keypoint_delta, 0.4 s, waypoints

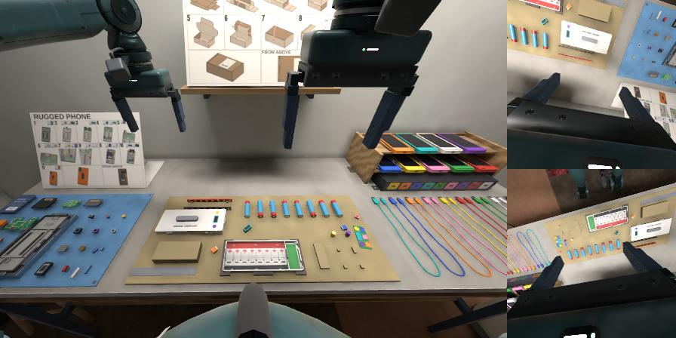R 110 115 220, 0 100 0, -100 0 0, 110. L -237 173 395, 0 100 0, -100 0 0, 110. Base. Head 0 38. Camera 494, 0 61 79, 100 0 0

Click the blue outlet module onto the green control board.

R538556519457500505542500497 L500500500 E501500
